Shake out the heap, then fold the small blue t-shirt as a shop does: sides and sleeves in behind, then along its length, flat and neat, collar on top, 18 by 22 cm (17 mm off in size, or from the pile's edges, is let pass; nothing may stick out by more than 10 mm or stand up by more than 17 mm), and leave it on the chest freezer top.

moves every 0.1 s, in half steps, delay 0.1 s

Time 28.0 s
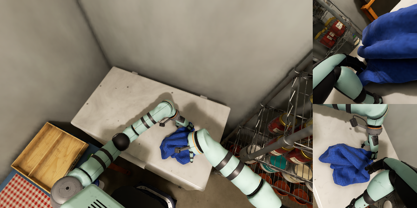C561 R523689291497591458506542590081t513490603i518589604m503590605e571643231 L521731333508600497407509535063t513499604i518422606m503423605e437702305

Lt500494500
Lt500495500i500504500m500505500
Lt500495500i500504500m500505500
Lt500495500i500504500m500505500
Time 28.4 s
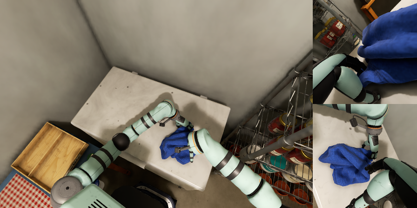C561 R523690291497591458506543590081t513490603i518589604m503590605e571643231 L521731333508600497407509535051t513492604i518427606m503428605e437702305

Lt500495500i500504500m500505500
Li500504500m500505500
Lt500496500i500504500m500505500
Li500505500m500505500
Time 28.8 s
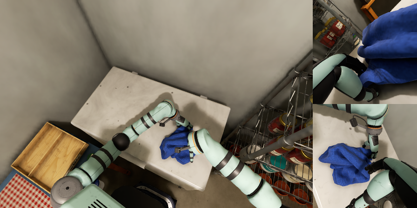C561 R523690291497591458506543590081t513490603i518589604m503590605e571643231 L521731333508600497407509535041t513487604i518432606m503434605e437702305

Lt499496500i500505500m500505500
Li500506500m500505500
Lt500496500i500506500m500505500
Lt500496500i500506500m500505500
